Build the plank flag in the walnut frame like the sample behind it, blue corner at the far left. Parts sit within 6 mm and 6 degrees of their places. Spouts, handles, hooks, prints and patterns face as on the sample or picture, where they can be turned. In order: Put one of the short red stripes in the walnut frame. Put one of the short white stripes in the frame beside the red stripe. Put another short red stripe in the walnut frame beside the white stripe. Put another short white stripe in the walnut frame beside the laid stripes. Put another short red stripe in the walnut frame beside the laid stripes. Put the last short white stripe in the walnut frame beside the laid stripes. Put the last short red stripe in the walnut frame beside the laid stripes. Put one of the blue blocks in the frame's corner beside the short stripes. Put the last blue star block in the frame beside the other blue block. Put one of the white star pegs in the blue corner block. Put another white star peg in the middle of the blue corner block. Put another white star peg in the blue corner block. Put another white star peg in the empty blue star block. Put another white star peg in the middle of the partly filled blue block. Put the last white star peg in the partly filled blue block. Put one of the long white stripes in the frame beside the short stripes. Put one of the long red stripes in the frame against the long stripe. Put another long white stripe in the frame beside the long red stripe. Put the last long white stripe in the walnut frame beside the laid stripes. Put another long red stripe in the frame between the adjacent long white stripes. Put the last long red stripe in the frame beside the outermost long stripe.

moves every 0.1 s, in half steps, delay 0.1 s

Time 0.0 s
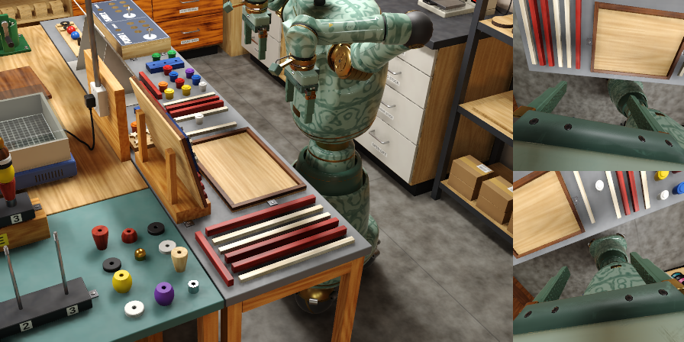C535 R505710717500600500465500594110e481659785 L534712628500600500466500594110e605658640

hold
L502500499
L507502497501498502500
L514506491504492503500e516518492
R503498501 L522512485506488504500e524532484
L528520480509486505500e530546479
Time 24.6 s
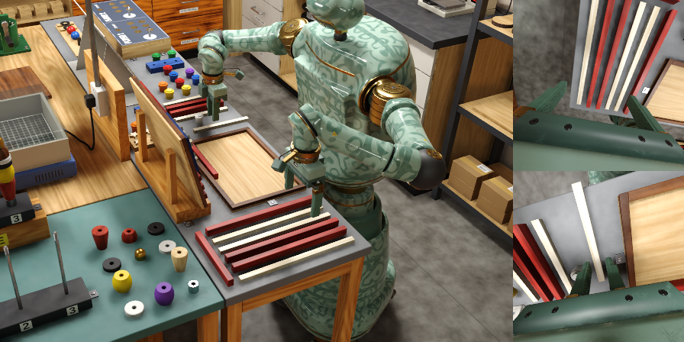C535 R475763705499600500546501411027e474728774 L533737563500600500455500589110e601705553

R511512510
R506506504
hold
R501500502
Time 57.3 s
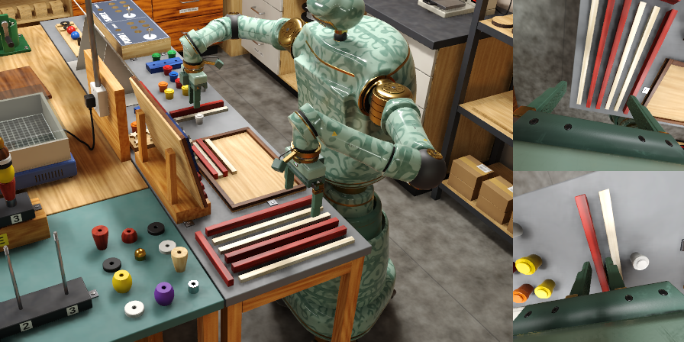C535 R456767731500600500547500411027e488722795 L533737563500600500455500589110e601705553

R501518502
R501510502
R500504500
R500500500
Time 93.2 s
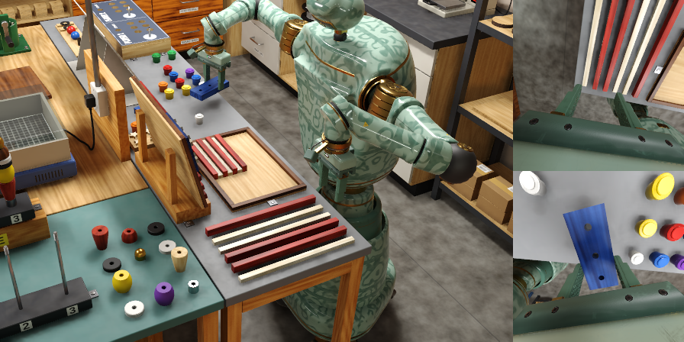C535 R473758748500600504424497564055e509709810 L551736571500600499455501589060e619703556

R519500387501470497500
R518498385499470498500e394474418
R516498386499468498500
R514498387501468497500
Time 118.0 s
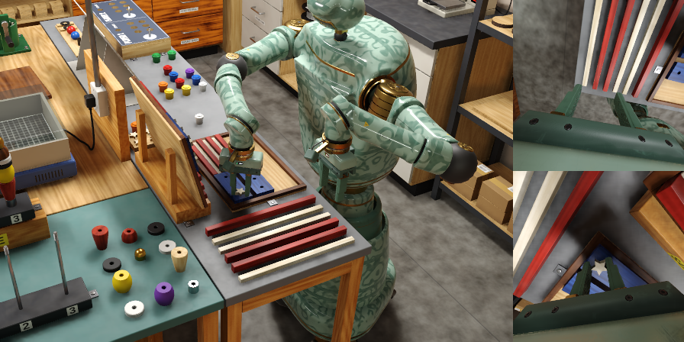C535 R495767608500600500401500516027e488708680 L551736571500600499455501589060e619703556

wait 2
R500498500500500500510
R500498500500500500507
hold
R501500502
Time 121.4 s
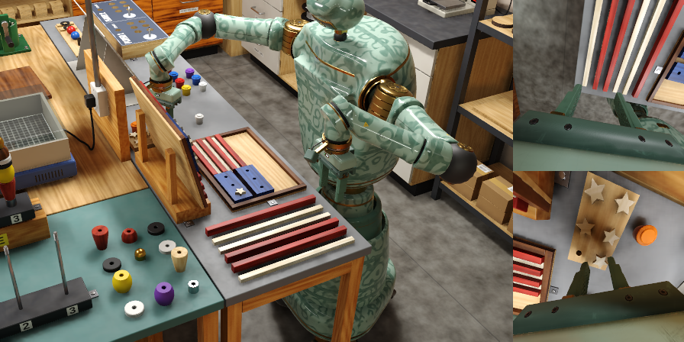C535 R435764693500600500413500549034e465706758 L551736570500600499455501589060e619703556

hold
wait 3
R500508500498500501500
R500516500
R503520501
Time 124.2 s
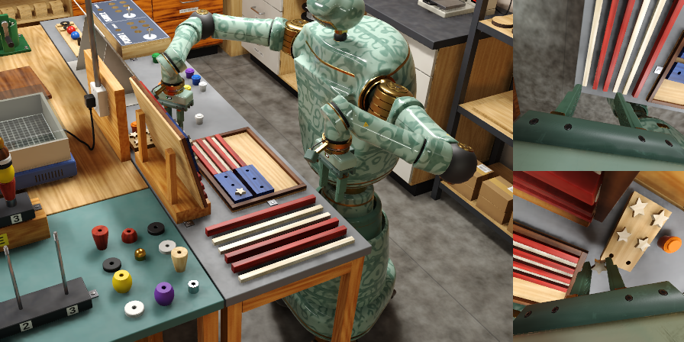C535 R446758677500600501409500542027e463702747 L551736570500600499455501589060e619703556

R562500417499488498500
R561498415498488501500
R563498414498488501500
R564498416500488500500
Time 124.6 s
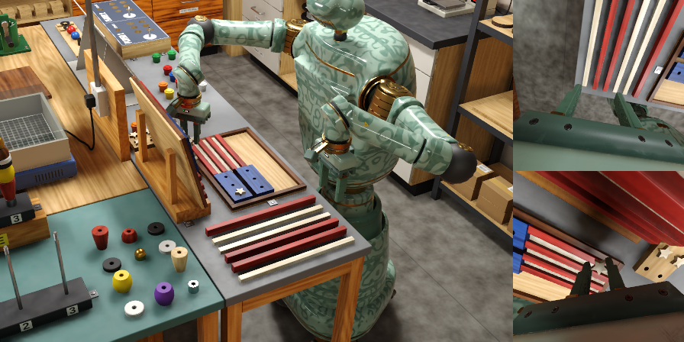C535 R460759659500600501406500533027e463701730 L551736570500600499455501589060e619703556

R562500417500488500500
R562500417497490499500
R562498417497490499500e528512415
R562498417498488501500e535512412
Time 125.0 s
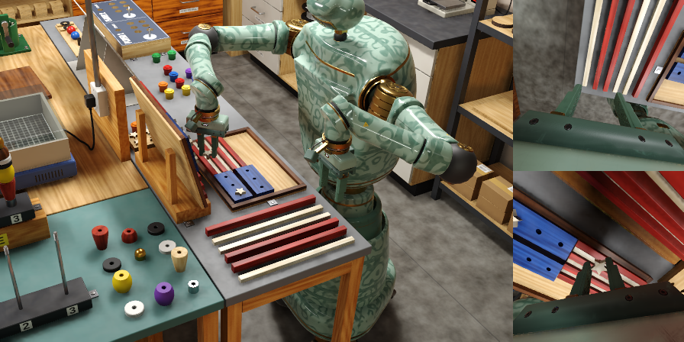C535 R473759641500600501403500525027e467700712 L551736570500600499455501589060e619703556

R562500417498488501500e542506416
R559502420498488501500
R543510442500492500500
R523514469500496500500
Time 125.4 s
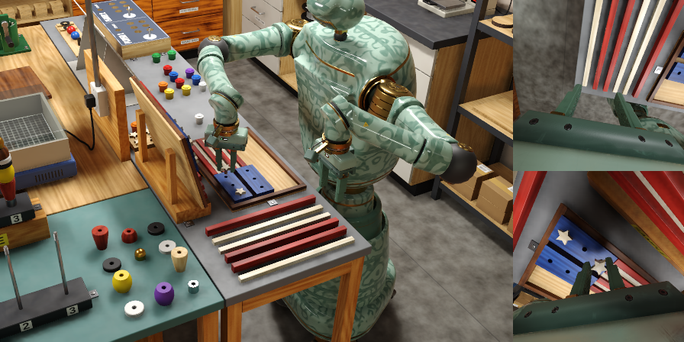C535 R487759623500600501401500517027e476702694 L551736570500600499455501589060e619703556

R509512487497498499500
R505506496
R504502498
hold
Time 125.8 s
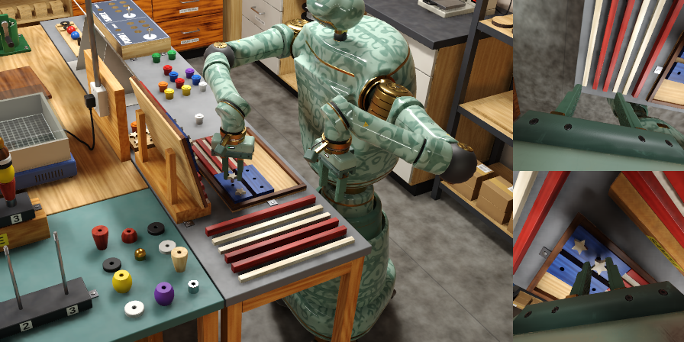C535 R490761618500600500401500515027e479704689 L551736570500600499455501589060e619703556

R500500500
hold
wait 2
R501504502
R501506502
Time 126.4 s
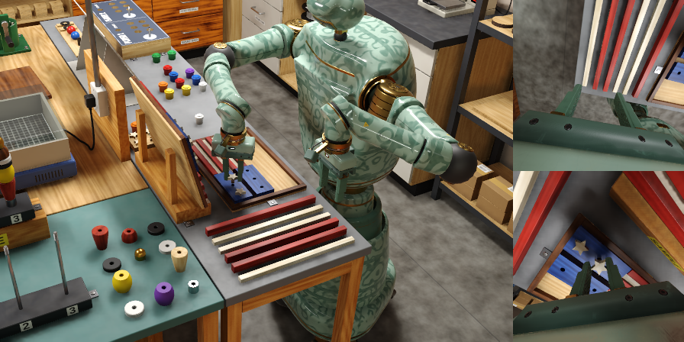C535 R490762618500600500401500515027e479704689 L551736570500600499455501589060e619703556

R500506500
R500504500
R500506500
R501506502
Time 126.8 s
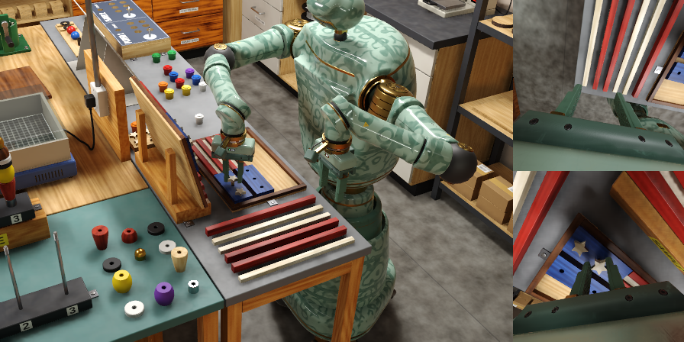C535 R490763618500600500401500515027e479705689 L551736570500600499455501589060e619703556

R501508502
R501512502
R500516500
R501518502
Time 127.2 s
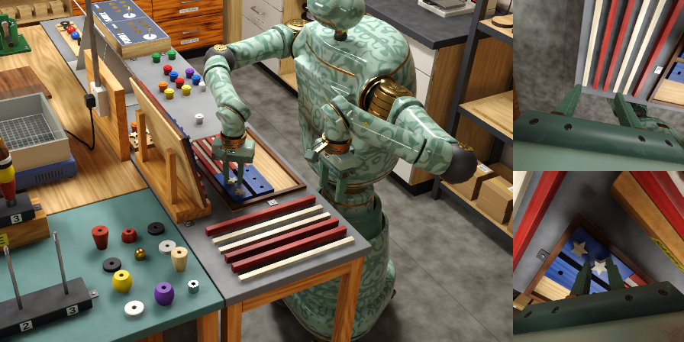C535 R490765618500600500401500515027e479706689 L551736570500600499455501589060e619703556

R501516502
hold
R501508502
R501508502500502500500
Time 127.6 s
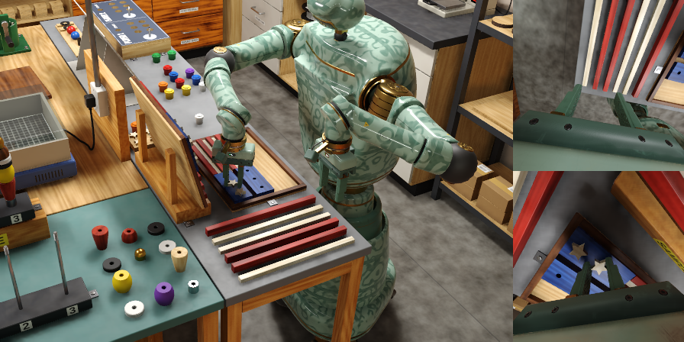C535 R490767618500600500401500515027e479708689 L551736570500600499455501589060e619703556

R501504502
R501500502
hold
hold
R501500502500500500510
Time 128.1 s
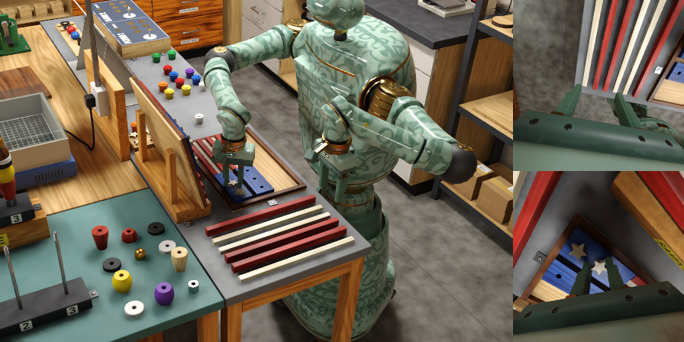C535 R490767618500600500401500516027e479707689 L551736570500600499455501589060e619703556

R501500502500500500507
R498500501
hold
hold
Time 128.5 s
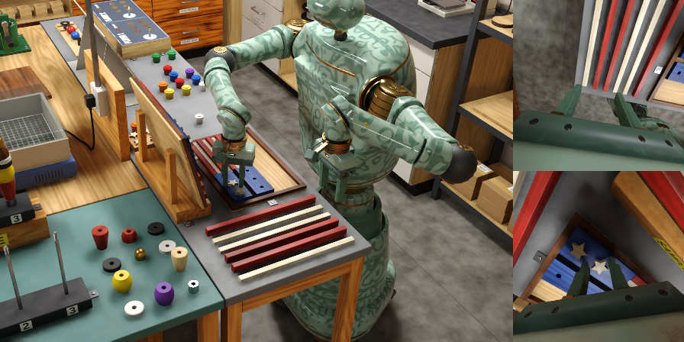C535 R490767618500600500401500516034e479707689 L551736570500600499455501589060e619703556

R503494501
R501490502
R500482500
R499478503
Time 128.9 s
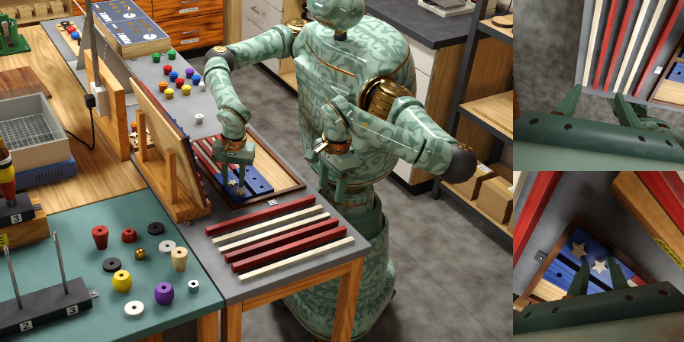C535 R490766618500600500401500516034e479707689 L551736570500600499455501589060e619703556

R491478513
R479480530
R459486553
R444494573500502500500
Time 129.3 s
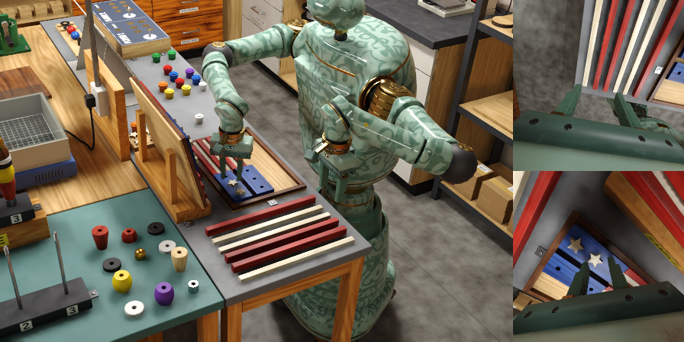C535 R488761621500600500401500516034e477704692 L551736570500600499455501589060e619703556

R438498583
R436500584502504499500
R438500583
R438500583
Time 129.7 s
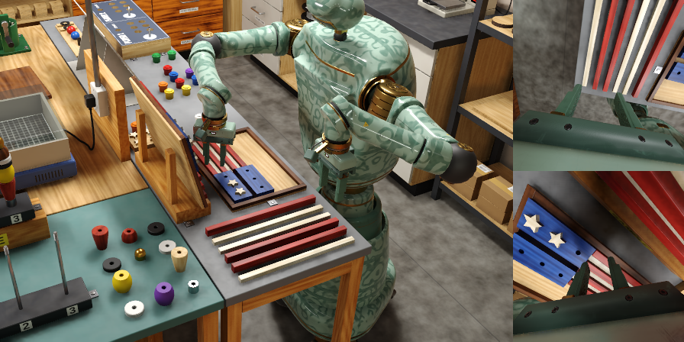C535 R475761637500600500402500517034e468704709 L551736570500600499455501589060e619703556

R436500584500502500500
R435500582500504500500
R435500582
R437500581502502499500
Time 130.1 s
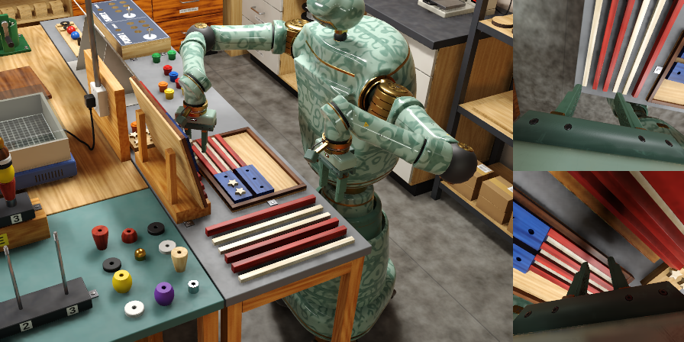C535 R461761655500600499402500519034e463704727 L551736570500600499455501589060e619703556

R434500580
R431500578501502502500
R427500575501504502500
R425500569
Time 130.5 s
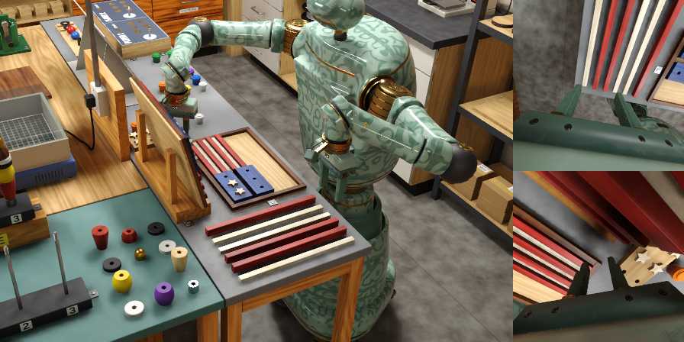C535 R447761672500600500402500520034e462706742 L551736570500600499455501589060e619703556

R419500561
R417502549
R436506533
R460512519
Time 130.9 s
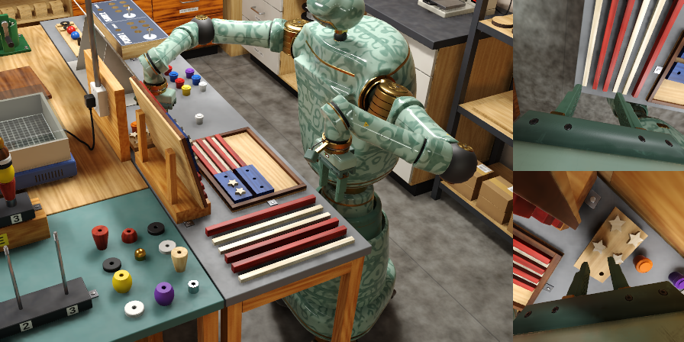C535 R429761685500600500402500522034e463708749 L551736571500600499455501589060e619703556

R480510510
R491506504
hold
hold
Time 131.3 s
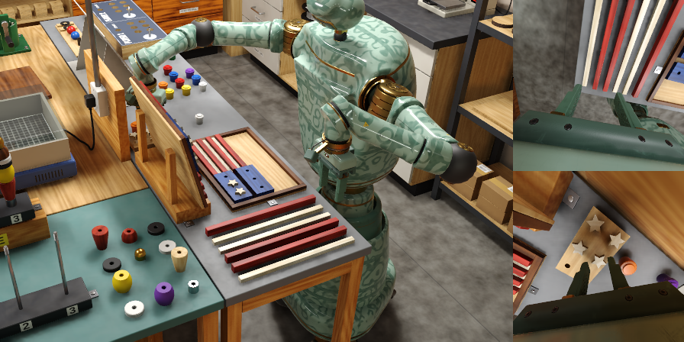C535 R423763688500600500402500522034e463709748 L551736570500600499455501589060e619703556

hold
R500498500
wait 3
R502508499
R502518499500498500500
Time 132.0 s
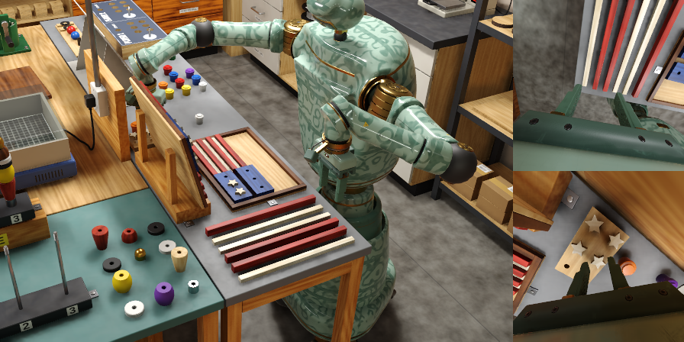C535 R423764688500600500402500522034e463709748 L551736570500600499455501589060e619703556

R503522501
R503518501
R501510502
R500504500
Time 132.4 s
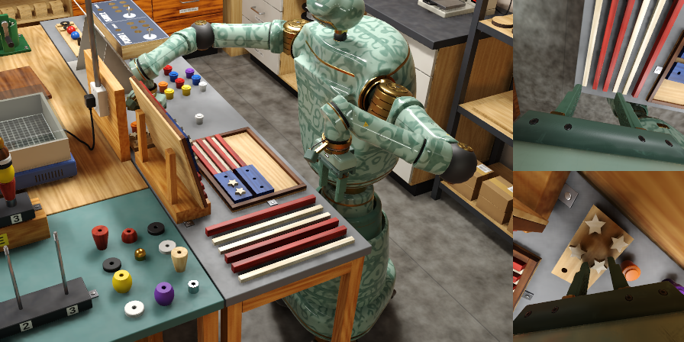C535 R423768688500600500402500521034e463711748 L551736570500600499455501589060e619703556

hold
hold
R501500502498500501466
hold
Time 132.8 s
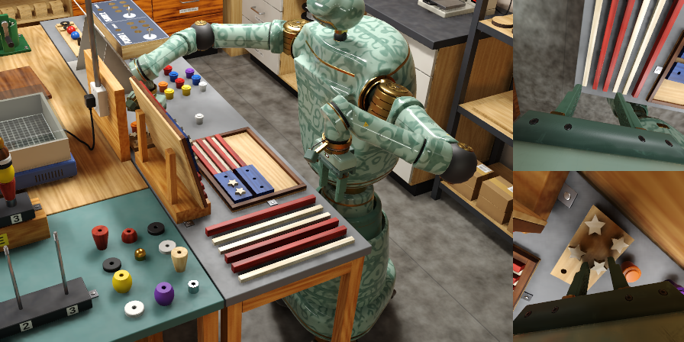C535 R423768688500600500402500521033e463712748 L551736570500600499455501589060e619703556

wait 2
R500498500
R500494500
R502488499
R503482501
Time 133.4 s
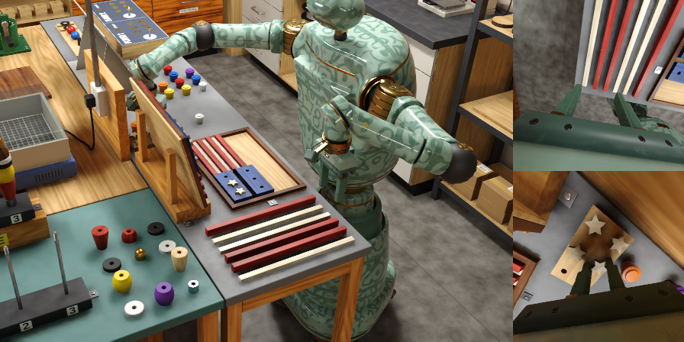C535 R423768688500600500402500521027e463712748 L551736570500600499455501589060e619703556

R503474501
R504466498
R513462494502500499500
R543470475
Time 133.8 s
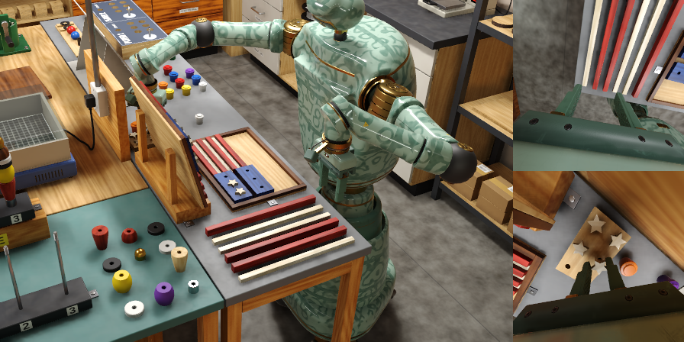C535 R424763688499600499402500521027e463709749 L551736570500600499455501589060e619703556

R577482456500498500500
R592492447
R596496445501498497500
R597500442501496497500
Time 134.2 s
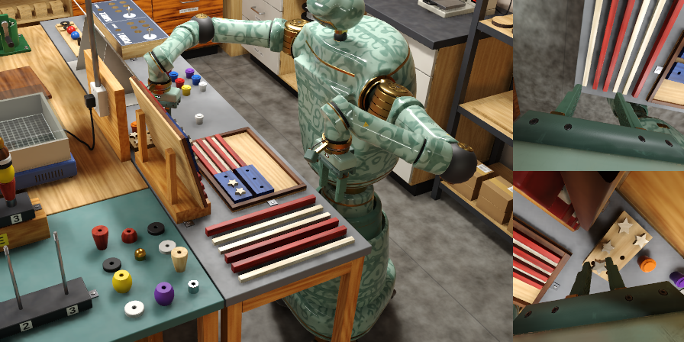C535 R437759680499600500402499520027e462706747 L551736570500600499455501589060e619703556

R596500441
R592500433
R588500429499498498500
R580500422500496500500
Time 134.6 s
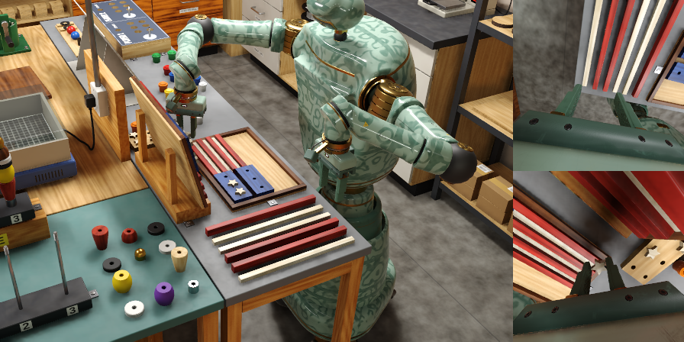C535 R457759667500600501402500518027e462703738 L551736571500600499455501589060e619703556

R573498416
R566498411499498498500
R558500408497498499500
R553500403498496501500e529508404
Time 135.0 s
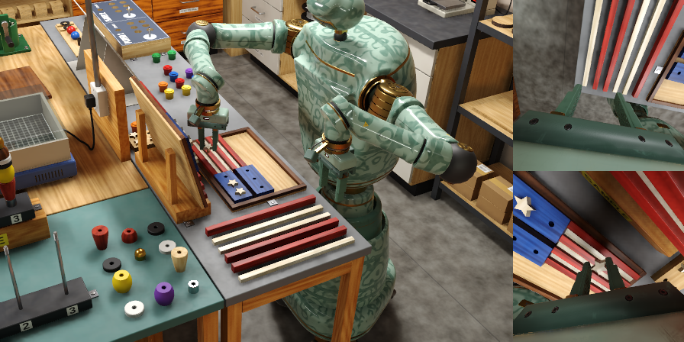C535 R473759649500600501401500516027e464701720 L551736570500600499455501589060e619703556

R551502407
R537510433
R521514461
R509512482
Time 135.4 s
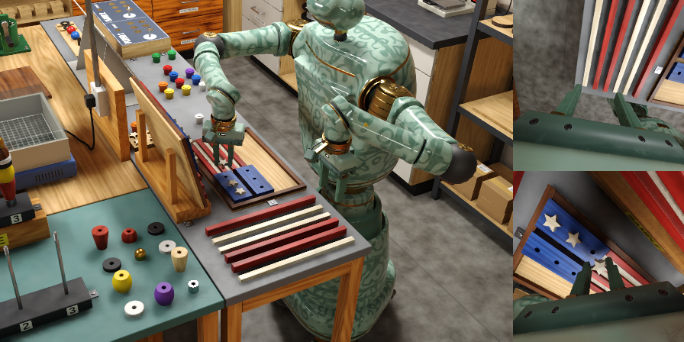C535 R484760631500600501401499515027e471702701 L551736570500600499455501589060e619703556

R505506491
R501502497
hold
hold
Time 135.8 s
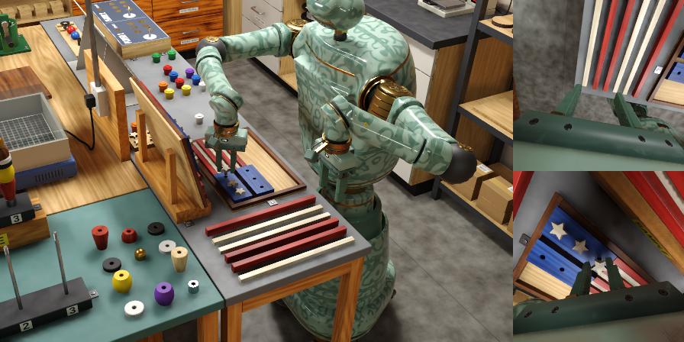C535 R485762628500600501401500515027e473704699 L551736570500600499455501589060e619703556

R500500500
hold
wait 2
R501502502
R502506499499500498500
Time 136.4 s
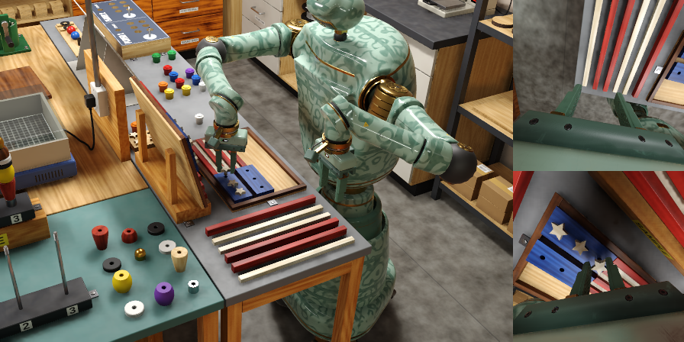C535 R485762628500600500401500515027e473704699 L551736570500600499455501589060e619703556

R502506499
R500504500
R501504502
R501506502
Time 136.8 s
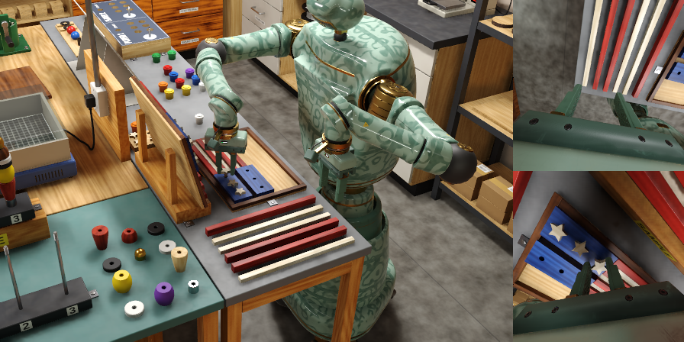C535 R485763628500600500401500515027e473705699 L551736570500600499455501589060e619703556

R500510500
R500512500
R501516502
R503518501
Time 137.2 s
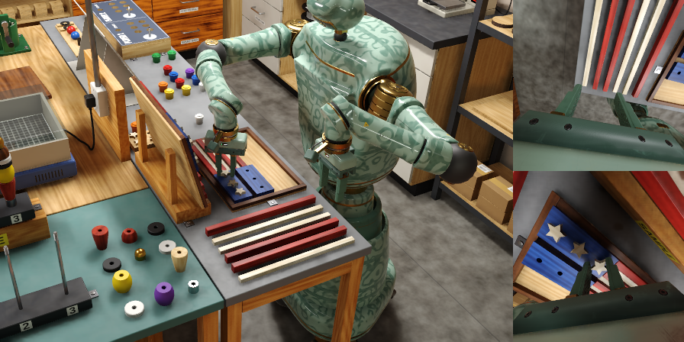C535 R485765628500600500401500515027e473706699 L551736570500600499455501589060e619703556

R501516502
R501512502
hold
R501508502
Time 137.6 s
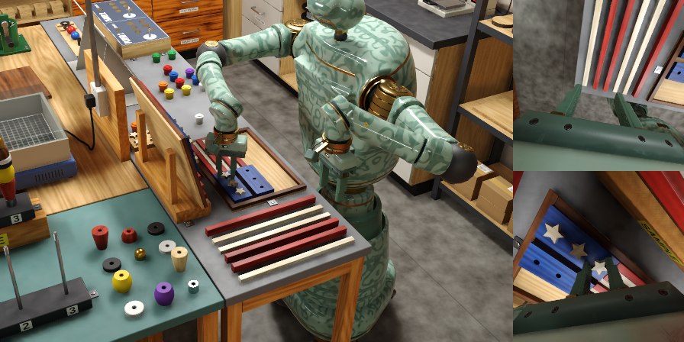C535 R485767628500600500401500515027e473707699 L551736571500600499455501589060e619703556

R501504502
R501502502
R501500502
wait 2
R500500500500500500510
R500500500500500500507
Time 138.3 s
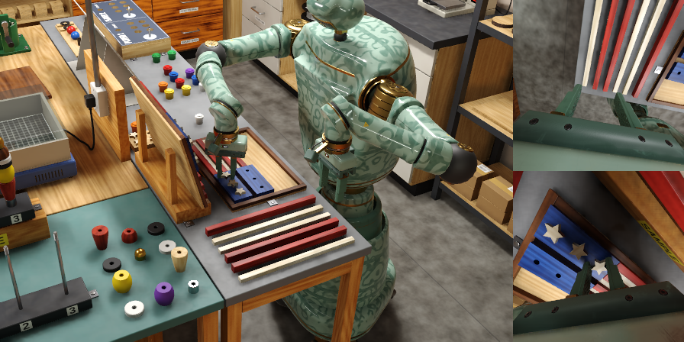C535 R485767628500600500401500515027e473707699 L551736570500600499455501589060e619703556

hold
hold
R501498502
R501492502
R501486502
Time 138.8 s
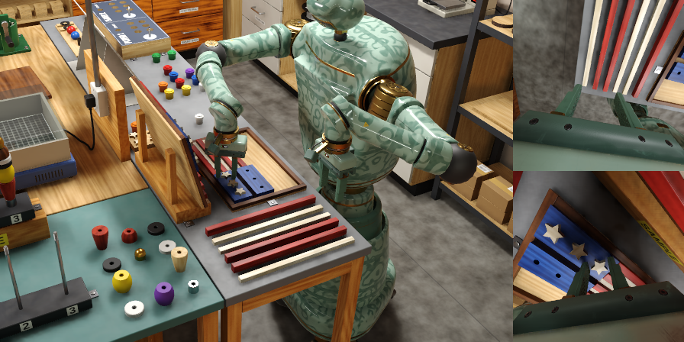C535 R485767628500600500401500515034e473707699 L551736570500600499455501589060e619703556

R500480500
R495478507
R484478523
R466482545498500501500
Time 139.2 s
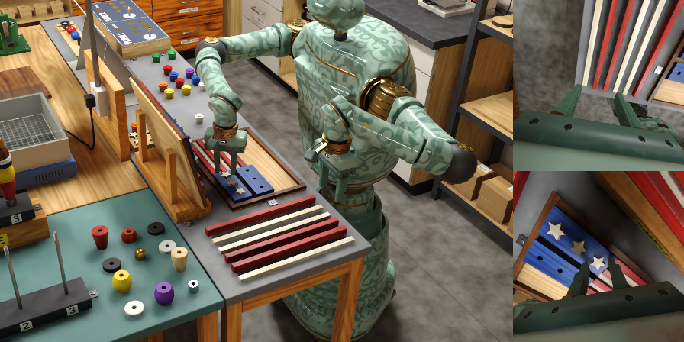C535 R484763629500600500401500515034e472705699 L551736570500600499455501589060e619703556

R449490569496500500500
R438496583496502500500
R435500587496502500500
R435500587496500502500
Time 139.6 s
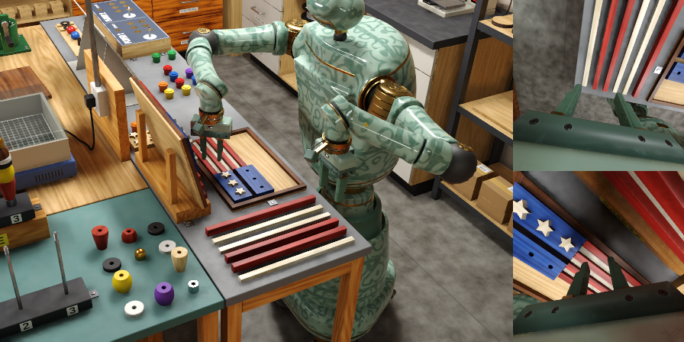C535 R473761644500600497401500515034e466704714 L551736571500600499455501589060e619703556

R435500587496500502500
R434500585
R432500584496500502500
R427500579496500502500
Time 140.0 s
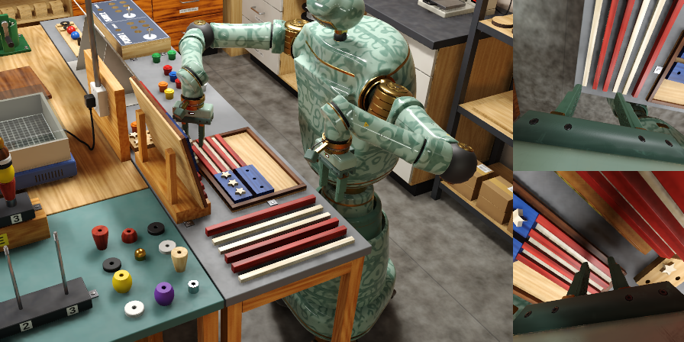C535 R458761662499600494401500515034e462706735 L551736570500600499455501589060e619703556

R424500577496502500500
R416500560
R406502541498500501500
R415504521498500501500
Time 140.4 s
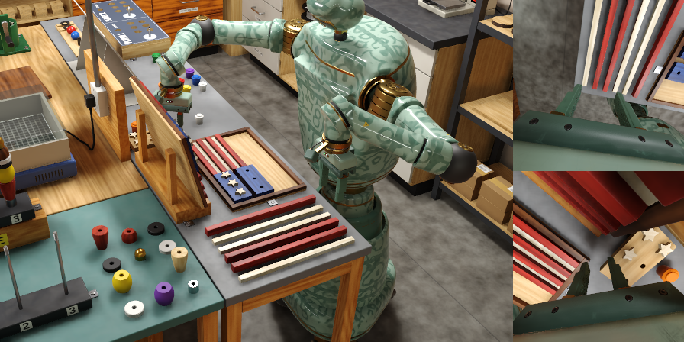C535 R441761676499600491401501516034e463708750 L551735571500600499455501589060e619703556

R440510509
R465512501499500503500
R484508499
R493502499
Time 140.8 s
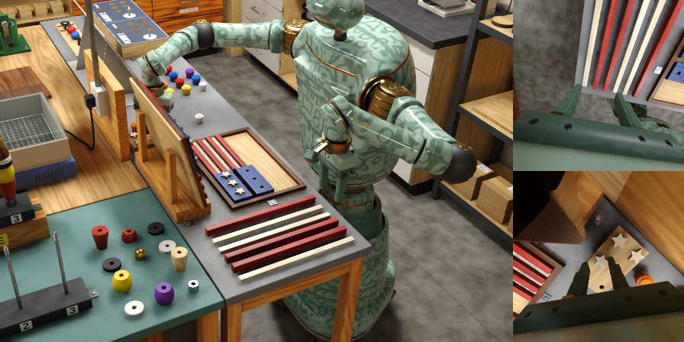C535 R429763678499599490401501515034e463711748 L551736570500600499455501589060e619703556

R497500499
hold
hold
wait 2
R500500500500496500500
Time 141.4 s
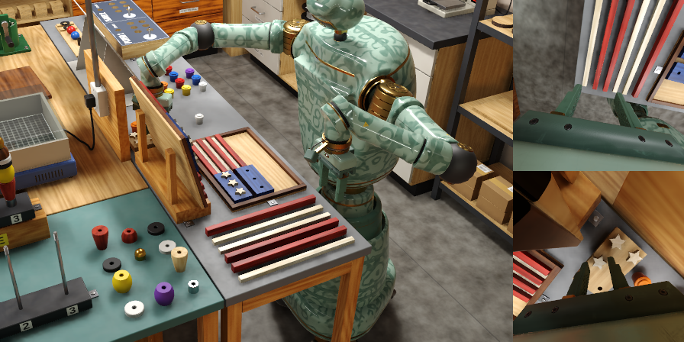C535 R428763678498599490401500516034e463711748 L551736570500600499455501589060e619703556

R500502500500490500500
R503502501500486500500
R503502501500484500500
R501502502500482500500
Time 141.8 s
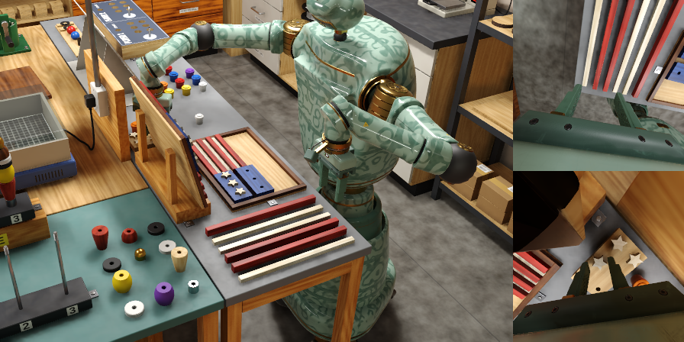C535 R428764678499599490400500508034e463712747 L551736570500600499455501589060e619703556

R500502500500482500500
R500502500500482500500
R502502499498482501500
R503502501498484501500
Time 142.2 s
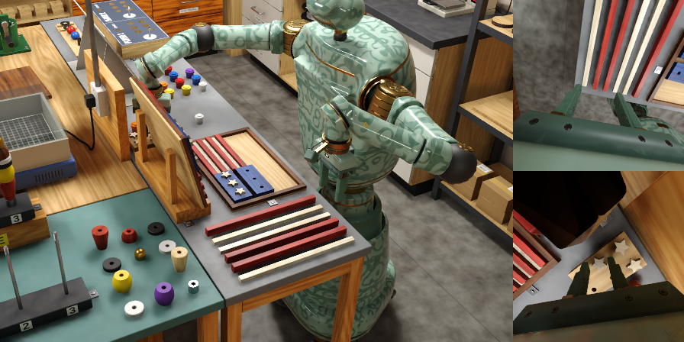C535 R428765678501599490400500494034e463713747 L551736570500600499455501589060e619703556

R501504502500486500500
R501512502
R500520500
R500516500
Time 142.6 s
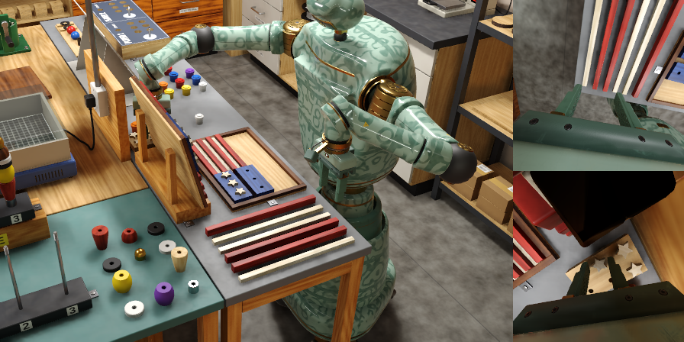C535 R429767678502599489401500486034e463714747 L551736570500600499455501589060e619703556

hold
hold
R503500501500500500466
hold
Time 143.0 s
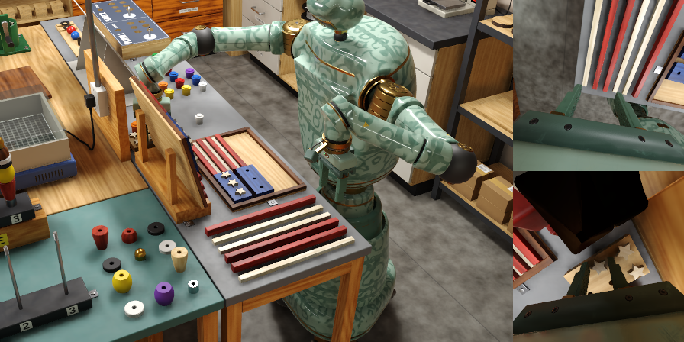C535 R428768678501599489401500486030e463715747 L551736570500600499455501589060e619703556

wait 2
R500498500
R500494500
R500488500
R501482502
